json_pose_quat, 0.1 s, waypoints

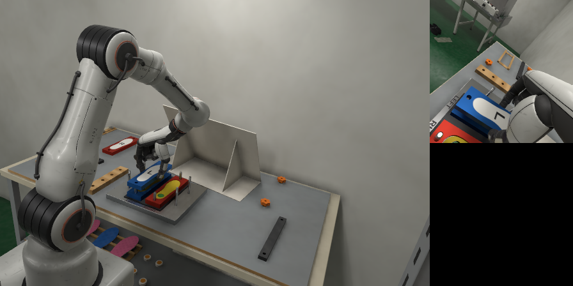R 536 92 98, 0 2 -100, -1 100 2, 31, tips 20 30 176, 21 103 178, 9 64 89, -14 61 80, -31 59 73. Base. Camera -344 -496 683, 85 34 -39, 42 -90 11
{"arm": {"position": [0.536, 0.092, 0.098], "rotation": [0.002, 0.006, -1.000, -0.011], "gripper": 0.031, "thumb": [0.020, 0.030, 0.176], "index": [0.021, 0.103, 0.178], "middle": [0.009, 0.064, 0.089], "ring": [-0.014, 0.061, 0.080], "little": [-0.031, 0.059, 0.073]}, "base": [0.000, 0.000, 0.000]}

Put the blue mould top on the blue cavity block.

{"arm": {"position": [0.536, 0.093, 0.094], "rotation": [0.000, 0.013, -1.000, -0.010], "gripper": 0.016, "thumb": [0.023, 0.070, 0.165], "index": [0.027, 0.066, 0.167], "middle": [0.009, 0.064, 0.088], "ring": [-0.014, 0.061, 0.079], "little": [-0.030, 0.059, 0.073]}}
